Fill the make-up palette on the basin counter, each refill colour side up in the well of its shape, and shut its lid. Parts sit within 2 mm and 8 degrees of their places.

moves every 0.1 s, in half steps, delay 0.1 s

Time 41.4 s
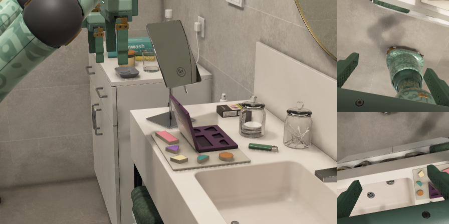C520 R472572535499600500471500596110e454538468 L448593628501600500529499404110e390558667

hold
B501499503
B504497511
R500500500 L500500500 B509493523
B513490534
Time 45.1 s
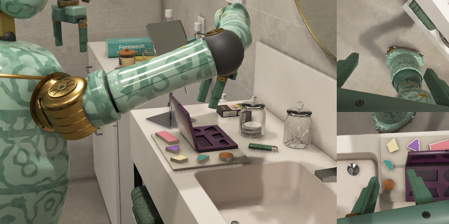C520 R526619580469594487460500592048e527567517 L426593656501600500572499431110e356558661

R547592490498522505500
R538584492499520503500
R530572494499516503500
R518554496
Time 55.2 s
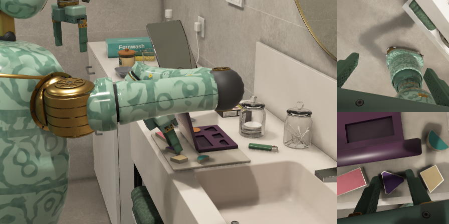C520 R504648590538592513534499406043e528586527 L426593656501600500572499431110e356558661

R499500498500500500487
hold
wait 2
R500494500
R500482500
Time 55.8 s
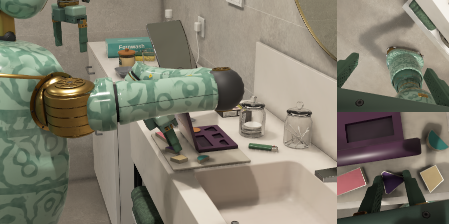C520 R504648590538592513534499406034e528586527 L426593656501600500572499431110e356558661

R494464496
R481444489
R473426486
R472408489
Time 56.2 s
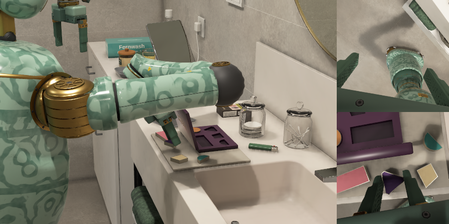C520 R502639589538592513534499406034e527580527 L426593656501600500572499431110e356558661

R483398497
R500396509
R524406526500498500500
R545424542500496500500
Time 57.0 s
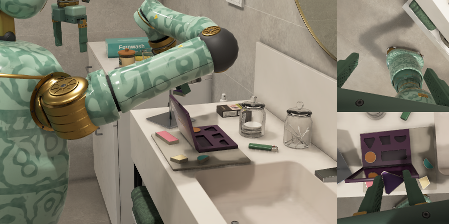C520 R514610601535592516544499410034e524566527 L426593656501600500572499431110e356558661

R569548566501466497500
R559564565502468499500
R547576559502472499500
R536588551502478499500
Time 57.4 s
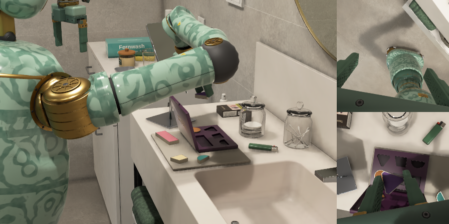C520 R527620615531592523563499422034e525576532 L426593656501600500572499431110e356558661

R524588544502482499500
R512582534502488499500
R503568523
R498554514502498499500
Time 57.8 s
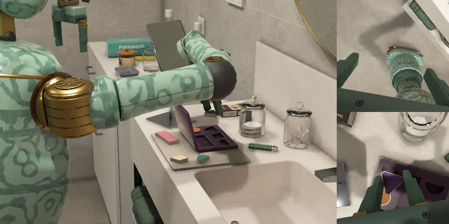C520 R532638623528592527571499430034e524586537 L426593656501600500572499431110e356558661

R497534508
hold
hold
hold
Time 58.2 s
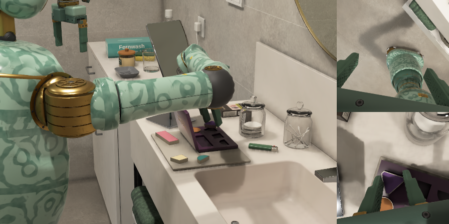C520 R532643625528592528571499430034e524588538 L426593656501600500572499431110e356558661

R500504500
R501510502
R501512502
R500510500
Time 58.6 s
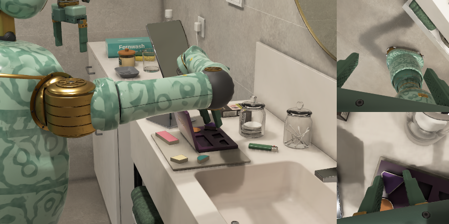C520 R532645625528592528571499430034e524589538 L426593656501600500572499431110e356558661

R497510499502500499500
R497508499
R499504498
hold
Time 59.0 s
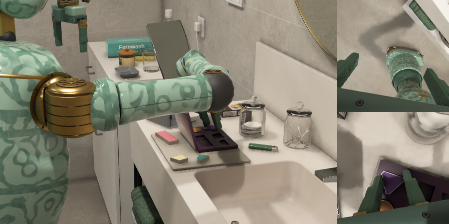C520 R532647625528592528571500430034e524591538 L426593656501600500572499431110e356558661

hold
hold
R500500500500500500510
R500500500500500500506
hold
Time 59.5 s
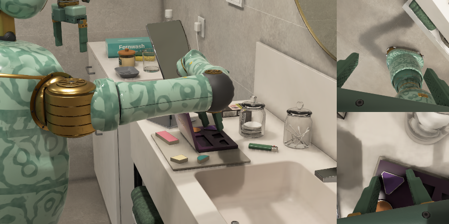C520 R532647625528592528571500430040e524591538 L426593656501600500572499431110e356558661

hold
R499492498
R499480498
R502468486
R506462462
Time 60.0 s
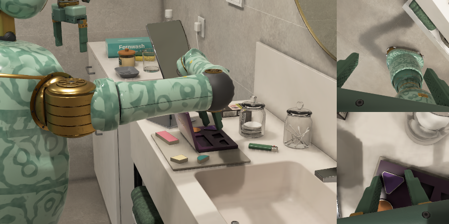C520 R532645625528592528571500430040e524589537 L426593656501600500572499431110e356558661

R507456434500500500490
R506452412501498502500
R500454402
R493462396498496501500
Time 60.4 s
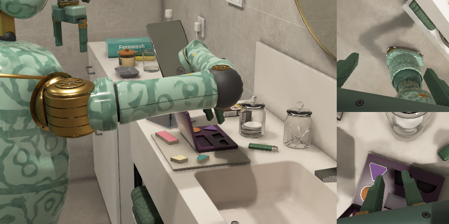C520 R533636611528591529572500431030e529584521 L426593656501600500572499431110e356558661

R485474394
R478484393498496501500
R472500393500494500500
R465518399500494500500
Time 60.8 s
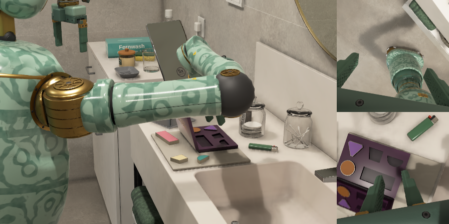C520 R530631589527591530574500433030e530583499 L426593656501600500572499431110e356558661

R465538419498494501500
R468554449
R476558478498498501500
R484548499
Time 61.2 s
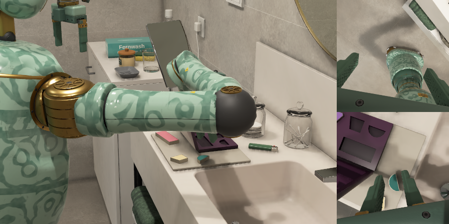C520 R523639575526592531576500435030e529588489 L426593656501600500573499431110e356558661

R491532504
R497514504
hold
hold
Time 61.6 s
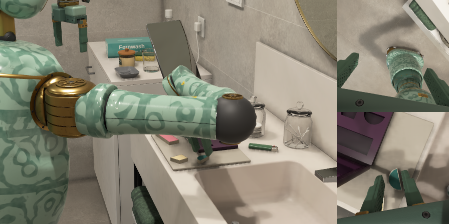C520 R521645576526592531576500435030e529589490 L426593656501600500572499431110e356558661

hold
R497508499500498500500
R497516499
R497516499
R499512498
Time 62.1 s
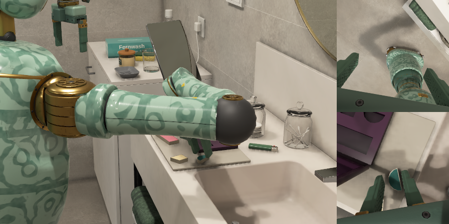C520 R521647576526592531577500436030e529590490 L426593656501600500572499431110e356558661

hold
hold
hold
R500498500500500500486
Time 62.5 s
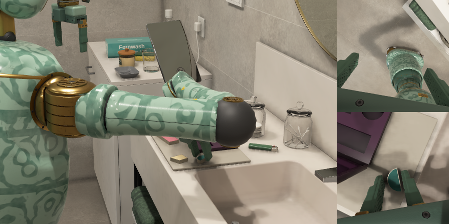C520 R521648576525592531577500436030e529591490 L426593656501600500572499431110e356558661

hold
hold
hold
R497492499500500500496
R497482499
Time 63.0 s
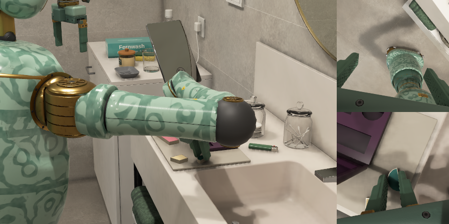C520 R521648576525592531577500436019e529591490 L426593656501600500572499431110e356558661

R507470501500492500500
R520464504500474500500
R530466516500454500500e496482482
R539472539500436500500
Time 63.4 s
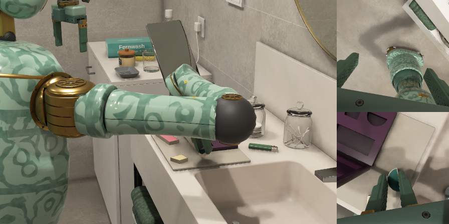C520 R524642576521592534584500446019e528588487 L426593656501600500572499431110e356558661

R543482559500424500500
R543492573502420499500
R536504573502426499500
R531512572502436499500
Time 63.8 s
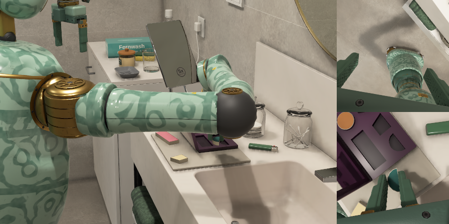C520 R533639589501592540600501496019e530587497 L426593656501600500573499431110e356558661

R519518560502452499500
R508522543501470497500
R501518524501486497500
R498510510
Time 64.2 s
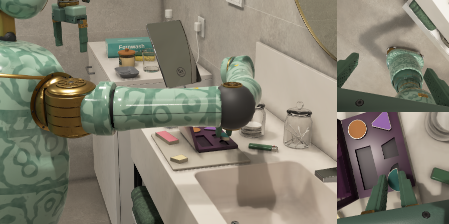C520 R536643600489592539596501526019e531589508 L426593656501600500572499431110e356558661

hold
hold
hold
R500504500
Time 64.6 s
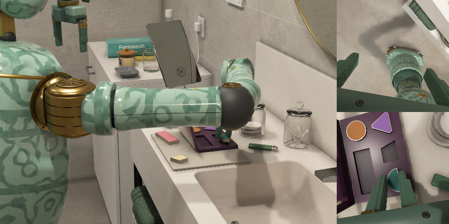C520 R536644601489591539596500527019e531589508 L426593656501600500572499431110e356558661

R500510500498498501500
R500514500
R500514500
hold
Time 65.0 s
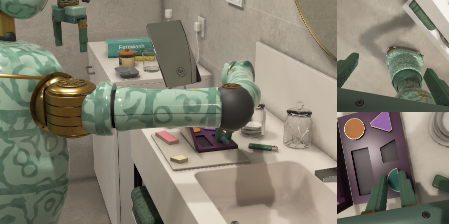C520 R536647601488592538596501528019e531590509 L426593656501600500572499431110e356558661

R499502498
hold
hold
R499498498500500500510
R500498500500500500506
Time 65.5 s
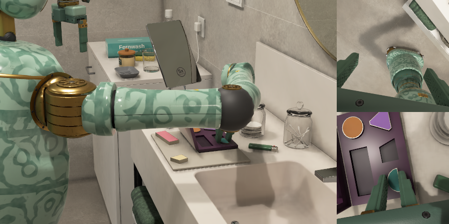C520 R536647601488592538596501528020e531591509 L426593656501600500572499431110e356558661

hold
hold
hold
hold
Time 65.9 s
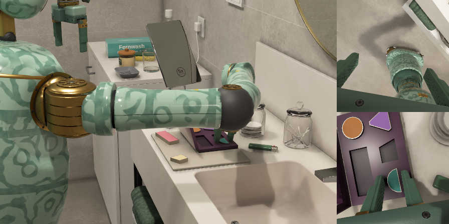C520 R536647601488592538596501528025e531591509 L426593656501600500572499431110e356558661

R499498498
R497488499
R500476496500502500500
R504472476497510499500
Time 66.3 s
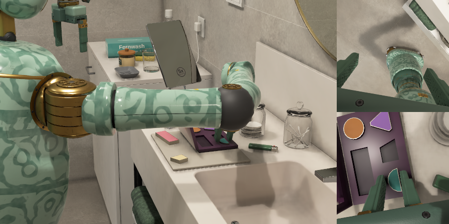C520 R536645601488592538596501527025e531590509 L426593656501600500572499431110e356558661

R506474453495520498513
R492478435493538499500
R473482427491556500500
R453486427488566499500
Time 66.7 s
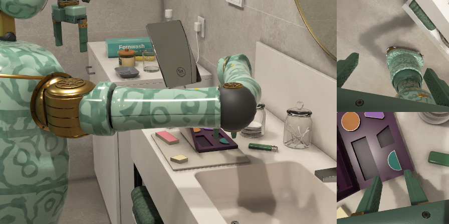C520 R535640589499594535600501502038e530587497 L426593656501600500572499431110e356558661

R442492433487570502500
R437498440487572504500
R433504446485572505500e500484500
R431508456484570508500
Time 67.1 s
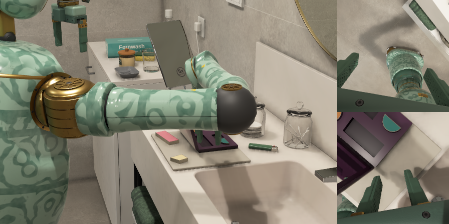C520 R522639576512596524588500453038e529584492 L426593656501600500573499431110e356558661

R429514466484566512500
R436520483483556515500
R447524497482542518500
R465522511481526521500
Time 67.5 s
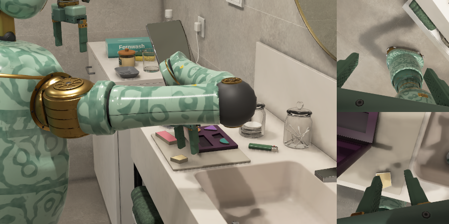C520 R509643572510599507562500422038e530584501 L426593656501600500572499431110e356558661

R478518515484512521500
R490510512491504513500
hold
R497498499
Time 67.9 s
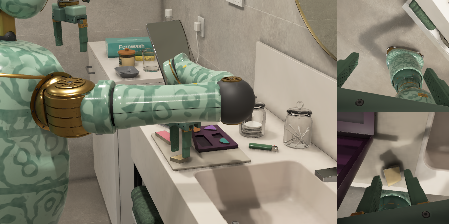C520 R507646575500600499557499418038e530586507 L426593656501600500572499431110e356558661

R497498499500500500500
R500500500
R499508498
R499516498
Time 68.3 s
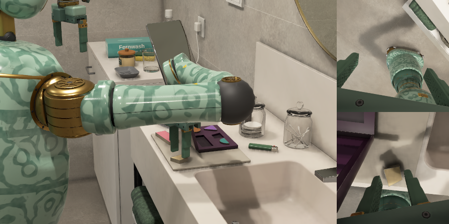C520 R506646575500600499557499418038e531586507 L426593656501600500572499431110e356558661

R499516498
R499510498
R499504498
hold
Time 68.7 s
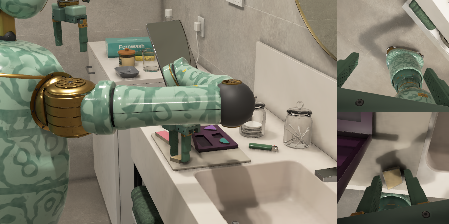C520 R506649574500600499558499418038e531587507 L426593656501600500572499431110e356558661

hold
R500500500500500500485
hold
hold
hold
